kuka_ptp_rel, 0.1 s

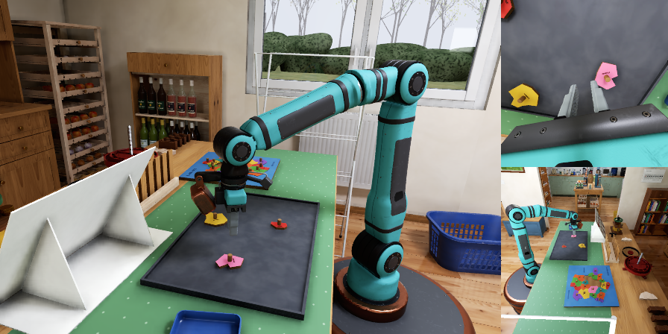R joints -37 -1 111 -1 70 14, 519 338 83, 1 -1 -100, -39 92 -1, 24. Camera 349 1089 527, 16 -93 -33, -98 -18 4

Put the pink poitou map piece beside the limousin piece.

PTP_REL {A1 -0.90, A2 0.48, A3 -0.22, A4 -0.34, A5 -0.42, A6 0.15}
